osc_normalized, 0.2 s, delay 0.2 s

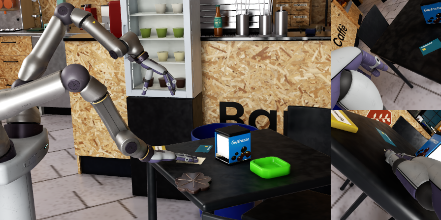R 652 -54 690, 22 16 -96, 77 58 27, 37, tips 61 114 82, 34 161 102, 6 174 106, -22 163 104. L 582 304 942, 0 0 -100, -100 0 0, 106, tips 17 12 136, 28 -115 137, 5 -116 138, -18 -116 134. Camera 844 -1877 1434, -10 96 -25, 99 10 -4

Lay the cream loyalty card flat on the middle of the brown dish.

[-0.129, -0.061, 0.010, 0.002, -0.003, -0.006, 0.38, 0.000, 0.000, 0.000, 0.000, -0.006, 0.005, 0.000, -0.007, 0.002, 0.000, -0.008, 0.008, 0.000, 0.000, 0.000, 0.000, 0.000, 0.000, -1.00, 0.000, 0.000, 0.000, 0.000, 0.000, 0.000, 0.000, 0.000, 0.000, 0.000, 0.000, 0.000]
